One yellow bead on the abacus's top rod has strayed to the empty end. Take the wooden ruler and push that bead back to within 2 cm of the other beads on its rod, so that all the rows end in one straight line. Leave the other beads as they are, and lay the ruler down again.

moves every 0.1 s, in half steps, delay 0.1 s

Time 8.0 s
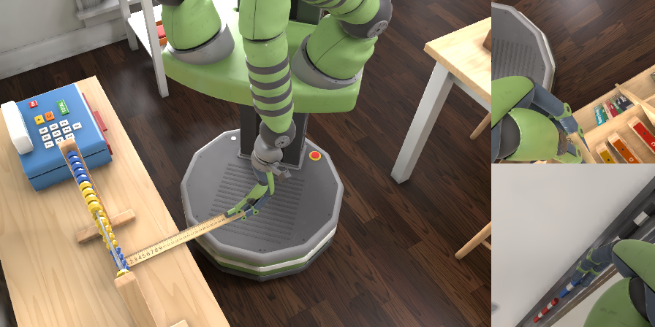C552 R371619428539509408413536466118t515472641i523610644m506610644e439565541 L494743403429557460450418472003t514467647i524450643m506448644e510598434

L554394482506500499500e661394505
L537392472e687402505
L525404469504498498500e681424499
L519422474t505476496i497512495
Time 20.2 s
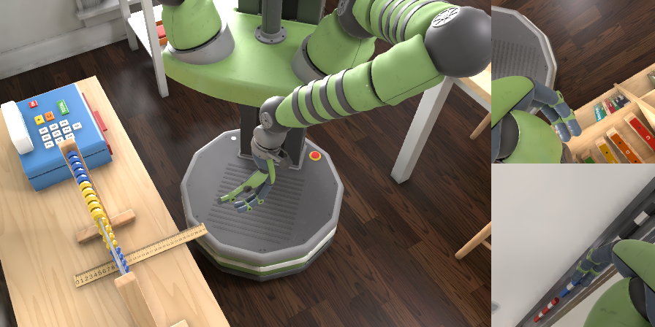C552 R371618428539509408413536466118t515472641i523610644m506610644e439565541 L492732402429557460450418472063t515498645i523421644m506420643e581614398

hold
hold
hold
hold
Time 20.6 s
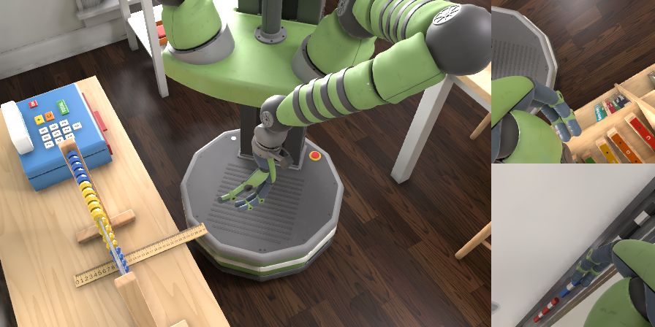C552 R371619428539509408413536466118t515472641i523610644m506610644e439565541 L492732402429558460450418472063t515498645i523421644m506420643e582614398

hold
hold
hold
hold
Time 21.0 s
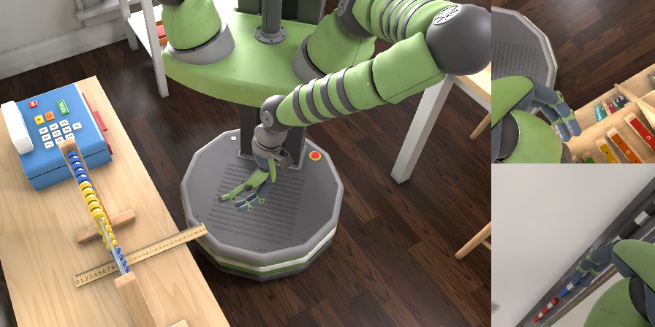C552 R371619428539509408413536466118t515472641i523610644m506610644e439565541 L492732402429558460450418472063t515498645i523421644m506420643e582614398

done
